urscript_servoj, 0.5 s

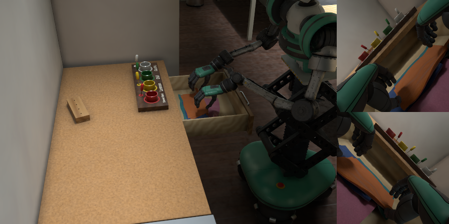R joints 4 35 -26 116 -2 -44 32, 494 -160 732, 33 0 -94, 92 24 32, 32, tips 15 23 125, 21 70 125, 4 70 125, -12 70 121, -28 72 109. L joints 19 20 -47 108 -18 -59 43, 497 12 739, 33 1 -95, -92 25 -31, 32, tips 15 -23 124, 21 -70 125, 4 -70 125, -13 -71 122, -28 -72 109. Torso joints 222. Base. Camera 847 1553 1763, -10 -82 -56, -99 13 -1
servoj([0.0683, 0.6060, -0.4554, 2.0177, -0.0324, -0.7719, 0.5525]) # right
rq_move(170) # right
set_thumb([0.015, 0.023, 0.125]) # right
set_index([0.021, 0.070, 0.125]) # right
set_middle([0.004, 0.070, 0.125]) # right
set_ring([-0.012, 0.070, 0.121]) # right
set_little([-0.028, 0.072, 0.109]) # right
servoj([0.3391, 0.3415, -0.8287, 1.8777, -0.3071, -1.0224, 0.7465]) # left
rq_move(171) # left
set_thumb([0.015, -0.023, 0.124]) # left
set_index([0.021, -0.070, 0.125]) # left
set_middle([0.004, -0.070, 0.125]) # left
set_ring([-0.013, -0.071, 0.122]) # left
set_little([-0.028, -0.072, 0.109]) # left
set_torso([0.222])
set_base([0.000, 0.000, 0.0000])

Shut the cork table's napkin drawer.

servoj([0.1208, 0.6612, -0.4472, 2.1222, 0.1389, -0.9729, 0.5142]) # right
set_thumb([0.015, 0.023, 0.124]) # right
set_index([0.021, 0.071, 0.125]) # right
set_little([-0.027, 0.072, 0.109]) # right
servoj([0.3884, 0.3404, -0.8111, 1.9713, -0.1423, -1.2102, 0.6662]) # left
set_index([0.021, -0.071, 0.126]) # left
set_middle([0.004, -0.071, 0.126]) # left
